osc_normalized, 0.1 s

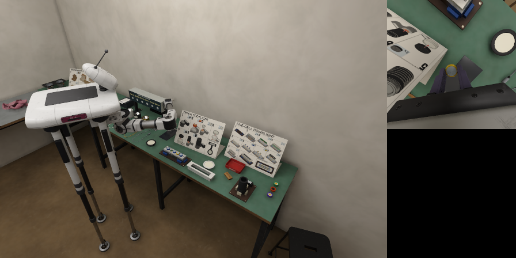R 640 108 132, -2 -21 -98, -99 16 -1, 27. Base. Camera 165 -1467 1247, 33 75 -57, 91 -40 0

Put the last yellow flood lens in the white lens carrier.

[-0.036, -0.073, -0.005, -0.001, -0.007, -0.198, 1.00, 0.000, 0.000, 0.000]
